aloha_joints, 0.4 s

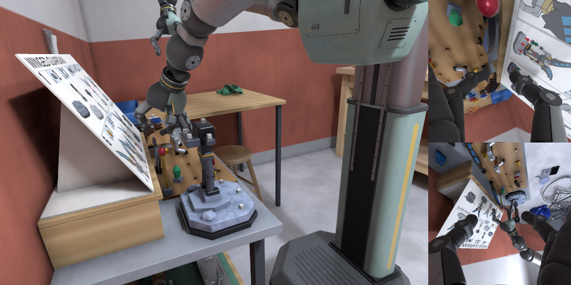R joints 140 72 -126 99 -72 41 -36, 519 -350 346, 17 56 -81, -95 31 1, 65, tips 0 -43 145, 23 101 131, 0 40 147, -23 101 131. L joints 101 23 -117 91 -30 3 -26, 645 -41 157, 31 -53 -79, 92 -3 38, 28, tips 0 24 145, 23 -100 132, 0 -22 147, -23 -100 132. Torso joints 747. Base. Camera 706 629 345, -29 -89 -34, -94 34 -8
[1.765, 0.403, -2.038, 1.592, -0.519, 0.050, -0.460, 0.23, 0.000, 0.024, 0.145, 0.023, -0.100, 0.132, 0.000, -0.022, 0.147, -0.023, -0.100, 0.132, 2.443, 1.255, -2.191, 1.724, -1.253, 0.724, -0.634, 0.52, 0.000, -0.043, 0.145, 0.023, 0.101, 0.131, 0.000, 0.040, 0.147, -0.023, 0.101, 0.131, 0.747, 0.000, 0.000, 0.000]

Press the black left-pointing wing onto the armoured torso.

[1.704, 0.386, -2.079, 1.564, -0.454, 0.011, -0.496, 0.15, 0.000, 0.020, 0.145, 0.023, -0.103, 0.129, 0.000, -0.018, 0.147, -0.023, -0.103, 0.129, 2.444, 1.256, -2.191, 1.724, -1.253, 0.724, -0.634, 0.51, 0.000, -0.042, 0.145, 0.023, 0.103, 0.129, 0.000, 0.040, 0.146, -0.023, 0.103, 0.129, 0.747, 0.000, 0.000, 0.000]
